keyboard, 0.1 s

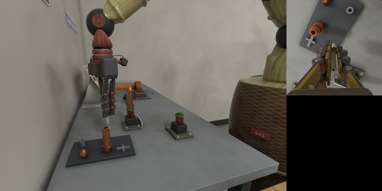R -130 178 467, 0 100 0, -72 0 69, 9. Base. Camera 311, 0 26 97, 100 1 0

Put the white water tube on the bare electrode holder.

> d22 r4 w6 x2
